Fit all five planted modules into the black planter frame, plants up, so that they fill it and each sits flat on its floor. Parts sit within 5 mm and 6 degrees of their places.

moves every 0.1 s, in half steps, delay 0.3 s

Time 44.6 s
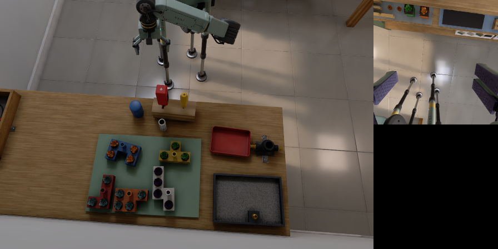C570 R470741423499599487400498498120e550723434

hold
R500496500
R500488500e500488500
R500476500e500476500
R500466500e500464500
R500456500e500458500
R500446500e498450502
R500446500e498452502
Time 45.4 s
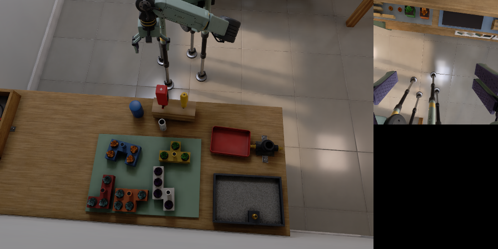C570 R470737423499599487400498498120e550720434

R500456500e500458500
R500458500e500458500
R500458500e500458500
R500460500e500458500
R500460500e500458500
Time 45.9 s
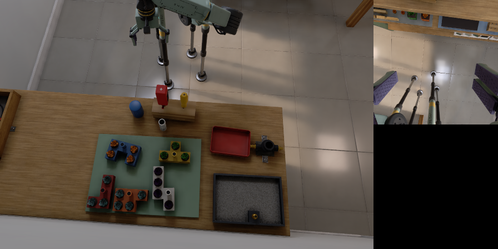C570 R470724423499599487400498498120e550708434

R500460500e500458500
R500458500e500458500
R500460500e500458500
R500458500e500460500
R500460500e500460500
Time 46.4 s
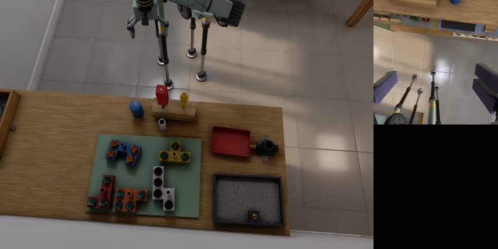C570 R470712423499599487400498498120e550694434

R500460500e500460500
R500462500e500460500
R500464500e500462498
R500470500e502464498
R500478500e504472498
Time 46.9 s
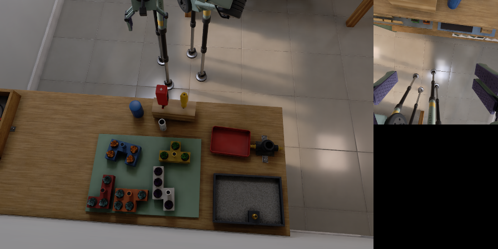C570 R470701423499599487400498498120e550683434

hold
hold
hold
hold
hold
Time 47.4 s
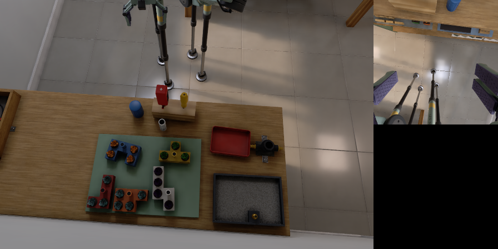C570 R470697423499599487400498498120e551678434

hold
B505501500
B515501500
B526502500
B536504500
B544505500
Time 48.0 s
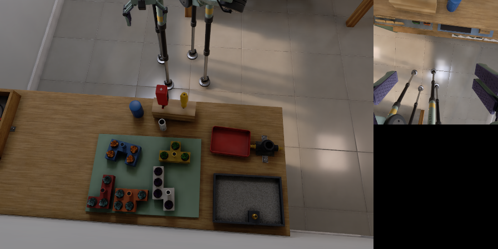C570 R470696423499599486400498498120e551678434

B551505500
B558506501
B562507501
B567507500
B567507500
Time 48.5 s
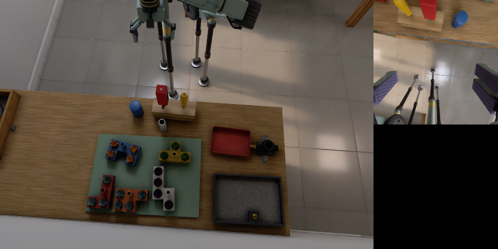C570 R478696401499599487400498498120e558678415

B568507500
B565507501
B563506500
B557506500
B550505500
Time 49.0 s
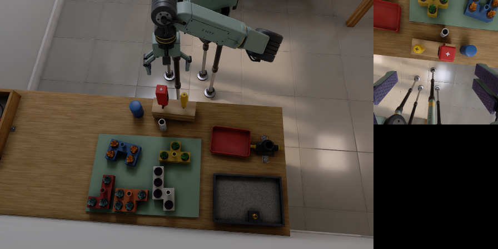C570 R492696367499599487400498498120e571678382

B544505501
B534504500
B524502500
B513501500
hold
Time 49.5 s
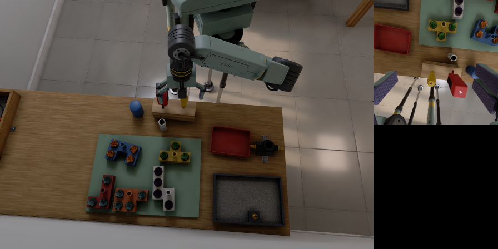C570 R502696341499599487400498498120e582678354

hold
hold
hold
hold
hold
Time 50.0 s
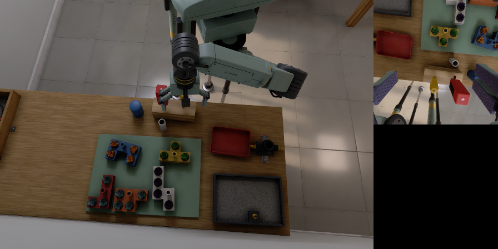C570 R504696337499599487400498498120e584678348

hold
R488508480498512500493
R473518454494526500480
R459528430490540500500
R449532417488548502473
R443536409486554504500
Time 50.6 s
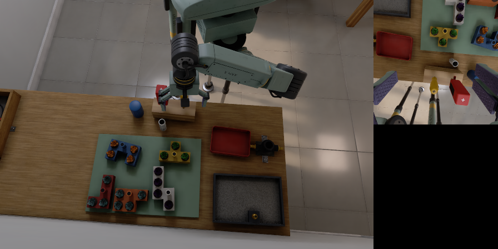C570 R503697335498599486400498501119e584679347

R441536405486556506476
R443536407486554506500
R443536405486556508480
R441536405488556510500
R441538403488556510476
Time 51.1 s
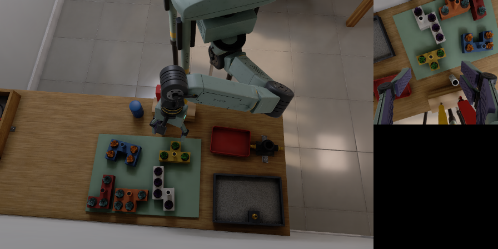C570 R488706311487597479412499548075e574692334

R441538405488556512500e460558470
R441536409490554514480
R441546411492552512500
R443552421492544510493
R453554447494528508500
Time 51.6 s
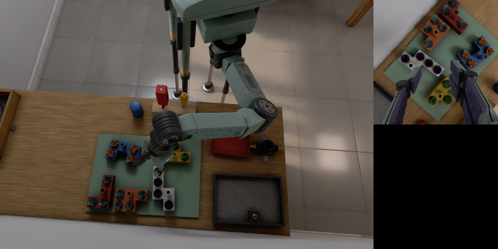C570 R473716286469593482448499585044e563706326

R468546474496512506500
R484528490
hold
hold
R500498500500500500500
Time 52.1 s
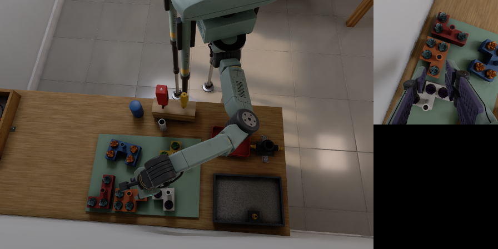C570 R462728271459591489473500596034e554713323

R500500500
R498504500
R492518502
R486536504
R478556504
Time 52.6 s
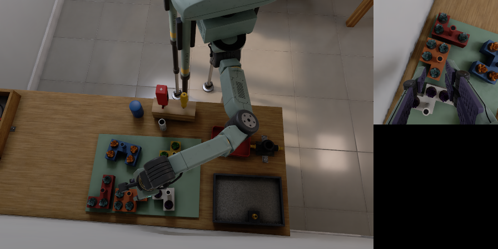C570 R461729271458590489474500596034e554714323

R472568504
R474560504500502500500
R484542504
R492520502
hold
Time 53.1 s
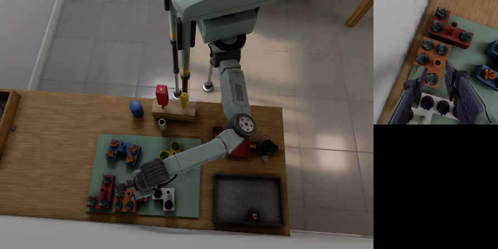C570 R455744272459590489474500597034e553721322

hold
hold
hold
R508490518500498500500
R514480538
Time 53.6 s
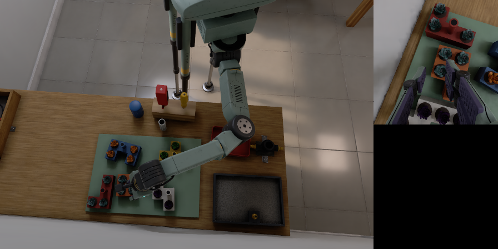C570 R454746272458590489474500597034e553723322

R517478558500496498500e534500504
R513486566
R501508546502498500500
R490526516502498500500
R490526502
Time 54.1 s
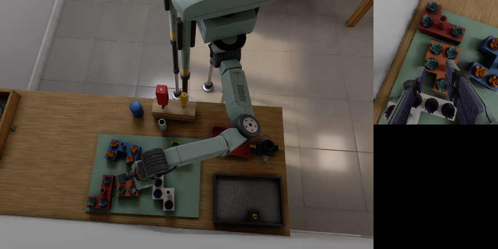C570 R457743281459590488472501596034e557722322

R494510500
hold
hold
R496512504
R490524508
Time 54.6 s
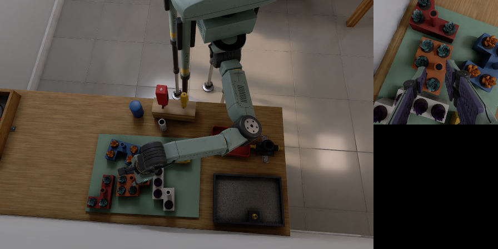C570 R456746285459591488471500596034e559724322

R486532506
R486532500
R488528496
R492520496
R496512498
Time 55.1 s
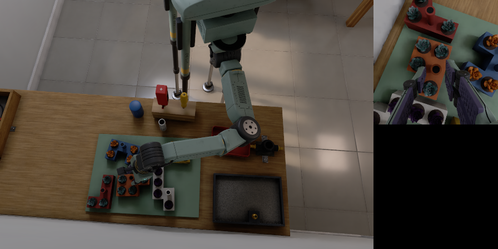C570 R453752286459591488471500596034e559726322

R498504500
hold
R500500500500500500466
R500500500
hold
hold
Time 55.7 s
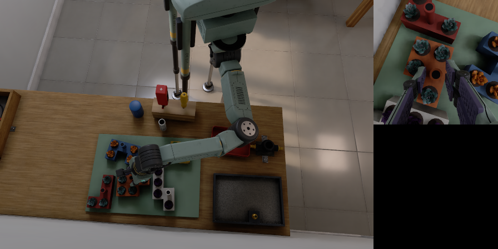C570 R452755286459591488471500596034e557728322

hold
hold
hold
hold
hold
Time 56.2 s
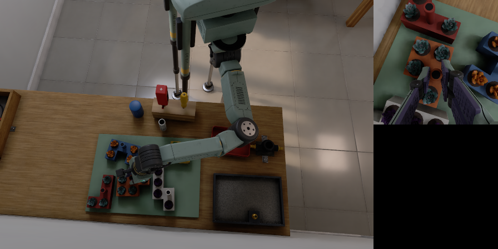C570 R452755286459591488471500596019e557728322

hold
R500474500
R500444500
R500414500
R504400500
R526400494498492500500e500450506
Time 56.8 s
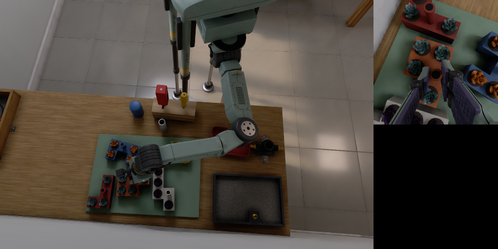C570 R452752286459591488471500596019e557725322

R552416487498482500500
R584446481500472502500
R608478477500464500500
R622496473500460500500
R622500473500460500500
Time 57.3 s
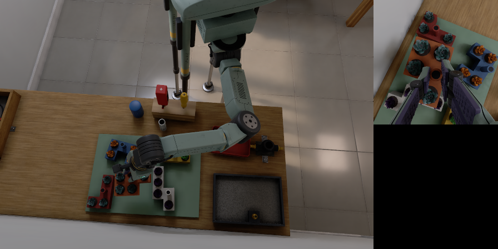C570 R459728284461591484463500593019e561713324

R622500473500460500500e582508525
R622498473500460500500
R620500473502460500500
R620500473502460498500
R620500475500462498500
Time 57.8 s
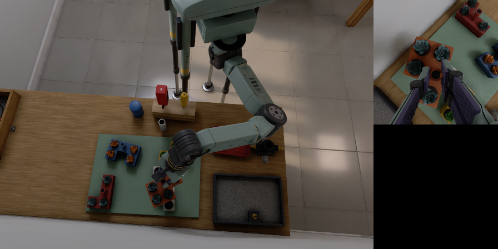C570 R488727278468590472434500575019e581714329

R624500475500460500500
R624498473500460500500
R622498473500460500500e548504535
R620498473500460498500
R620500475500460498500
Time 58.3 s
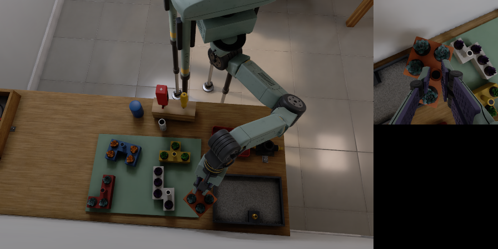C570 R521727271480590462412500547019e599714339

R622498475500460500500
R620498475500460500500
R622500475500460498500
R612506477498462498500e520500522
R596526481498468500500e520518518
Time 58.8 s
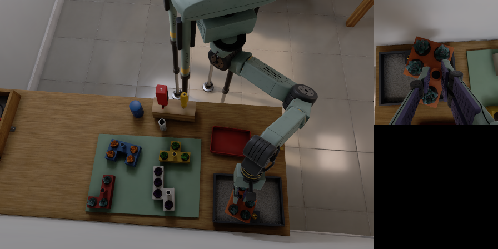C570 R558727264496591458400499507019e612714351

R570550485500476500500
R538568492500486498500
R512572496
R500564500
R500552502
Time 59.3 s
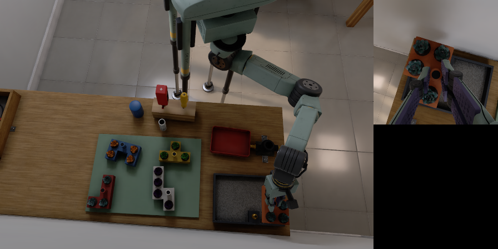C570 R583735258509591459403499478019e618719355

R500530502
hold
hold
hold
hold
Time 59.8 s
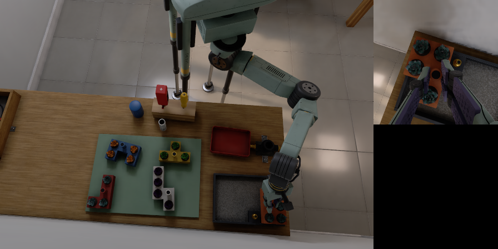C570 R583748258510591459403500477019e620725357

hold
R500502502
R500504504
R500508502
R500508500
R500510500
R500510502
R500510502
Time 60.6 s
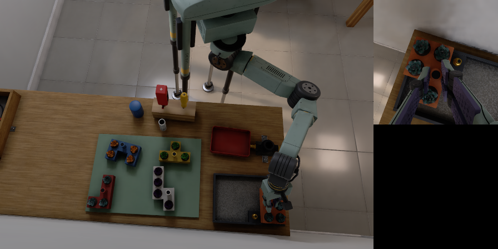C570 R583750259510591459403500477019e620726357

R500510500
R500510500
R500510500
R500510500
R500510500
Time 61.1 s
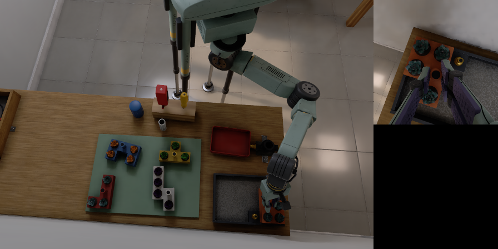C570 R583752259510591459403500477019e620727358

R500510500
hold
hold
R500500500500500500515
R500500500500500500509
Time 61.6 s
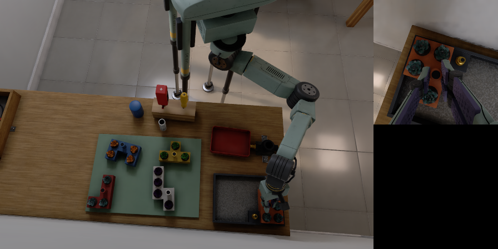C570 R583755259510591459403500477019e621729358

hold
hold
hold
hold
R498474512
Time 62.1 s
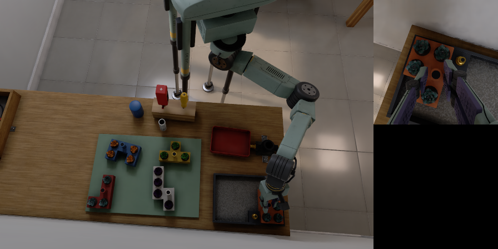C570 R583755259509591459403500477028e621729358

R492446526
R470424538500508500500
R442422541500518500505e494466496
R410446533500528500500e486482484
R384476525500538500500e476492470
R372496520502544500500e468502460
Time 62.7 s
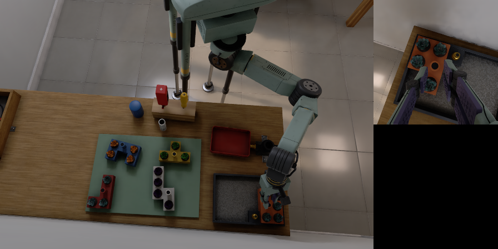C570 R580745264509590458402500479028e621724359

R368500516502546500500
R368500516500546502500
R372500516500544502500
R370500518500546500500
R370500518500544500500
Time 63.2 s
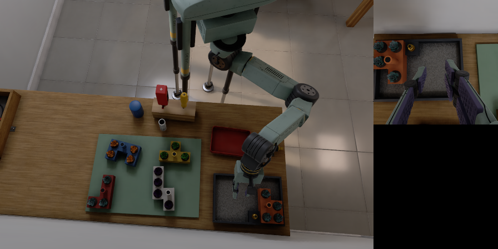C570 R547738271493591458402501518033e612721349

R368500518500546502500e435502451
R370502516500546502504e429506451
R378510511500542500500e427510455
R390520507500536500500
R420534499500524502497
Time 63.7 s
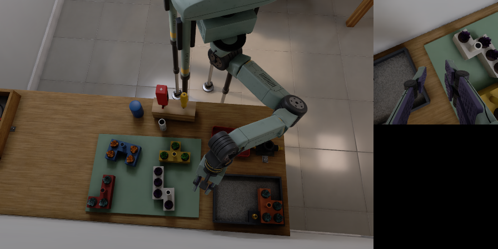C570 R516738274478591464415500553033e600720338

R458542490
R486528492
hold
R500500500
hold
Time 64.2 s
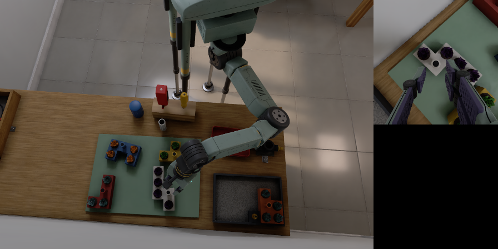C570 R491745275469591472432500573034e585724330

hold
hold
R494522494500502500500
R488542488
R486546486
R488534488
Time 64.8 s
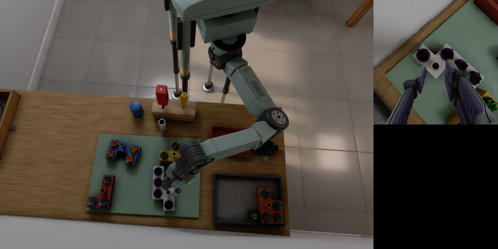C570 R491746275469591471432500573034e585725329

R492520494
hold
hold
R502500500500500500466
hold
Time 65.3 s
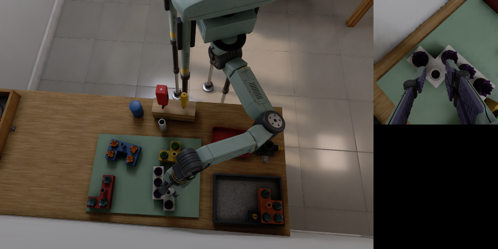C570 R488755272469591472433500574034e583729328

R500500500
hold
hold
hold
hold
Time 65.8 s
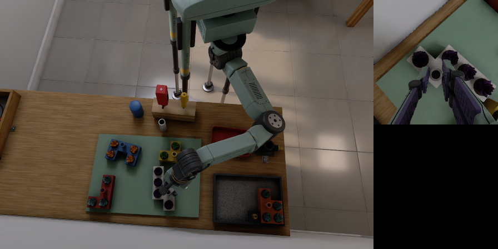C570 R488755272469591472433500574019e583729328

hold
hold
hold
R500470500
R500438500
R500410500
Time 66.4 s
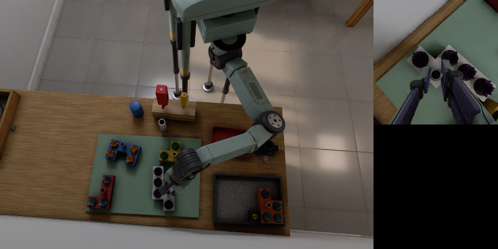C570 R488755272469591472433500574019e583729328

R506398500500496500500
R530404496500482500500
R558420491500466500500e516456514
R582454485500452500500
R594482483500444500500
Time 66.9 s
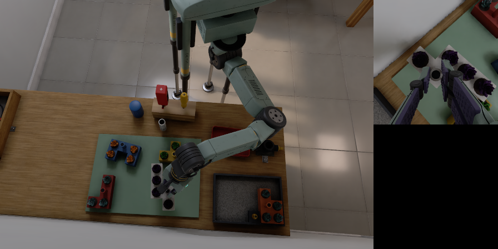C570 R490733271471591470429500570019e581716329

R600498483500442500500
R598500485500444500500
R600498483500442500500
R600498483500440500500
R598500485500442500500
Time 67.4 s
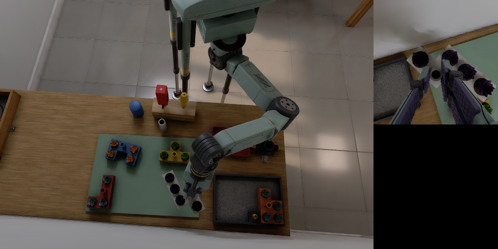C570 R512727268486591460406500533018e589711334

R596498485500444500500e526468528
R598498485500444500500e522464528
R598500485500442500500
R594512487500444500500
R588526487500448498500
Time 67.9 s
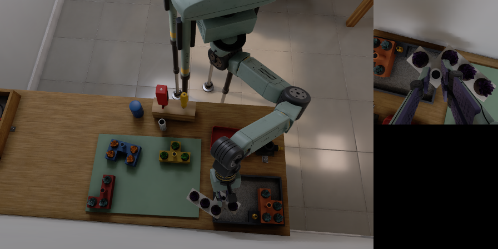C570 R542727263511591459404500473018e600704343

R562550491500464498500
R532568496500480500500
R512570498
R502556500
R500530502
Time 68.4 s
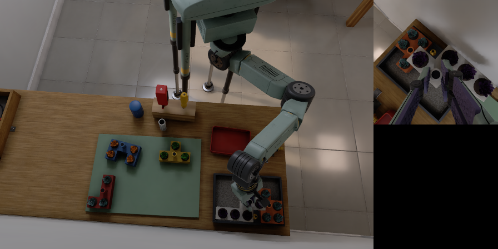C570 R560735261526591467420500440018e603704345

R498510502
hold
hold
hold
hold
R500500498
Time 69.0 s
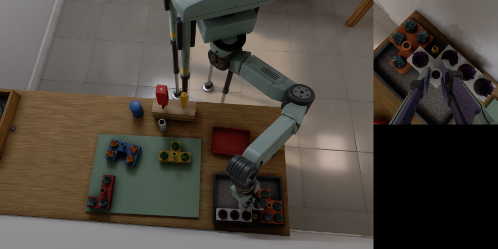C570 R561745261526591467421500438018e606710345

R500502498498500500500
R500506498
R500508500
R500510500
R500510500
R500510500
R500510502
